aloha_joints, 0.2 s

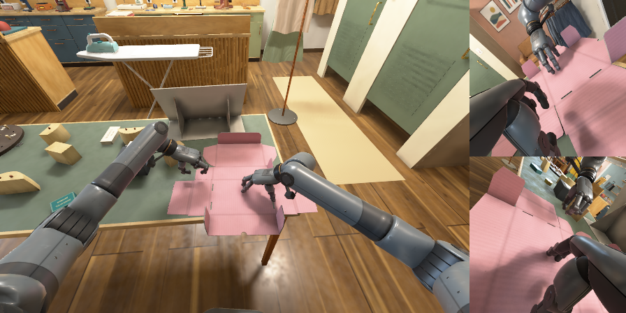R joints 30 43 -47 103 66 -55 -22, 530 -68 16, 0 3 -100, 36 93 3, 96, tips 17 -13 122, 29 106 123, 6 108 124, -13 40 66. L joints 35 36 -23 73 88 -79 -70, 603 184 38, 1 -16 -99, -7 98 -16, 25, tips 17 -18 108, 27 -75 109, 6 -44 75, -13 -40 67. Torso joints 670. Base. Head 3 46. Camera 127 3 627, 70 4 -71, 5 -100 0
[0.613, 0.624, -0.395, 1.277, 1.538, -1.382, -1.226, 0.26, 0.017, -0.018, 0.108, 0.027, -0.075, 0.109, 0.006, -0.044, 0.075, -0.013, -0.040, 0.067, 0.524, 0.756, -0.817, 1.806, 1.147, -0.953, -0.388, 1.00, 0.017, -0.013, 0.122, 0.029, 0.106, 0.123, 0.006, 0.108, 0.124, -0.013, 0.040, 0.066, 0.670, 0.000, 0.000, 0.000, 0.050, 0.798]

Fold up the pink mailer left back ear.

[0.696, 0.561, -0.422, 1.067, 1.520, -1.360, -1.332, 0.26, 0.017, -0.018, 0.107, 0.027, -0.075, 0.109, 0.006, -0.044, 0.076, -0.013, -0.040, 0.067, 0.543, 0.736, -0.840, 1.767, 1.143, -0.978, -0.380, 1.00, 0.018, -0.010, 0.123, 0.029, 0.106, 0.124, 0.006, 0.109, 0.125, -0.013, 0.040, 0.066, 0.669, 0.000, 0.000, 0.000, 0.049, 0.798]
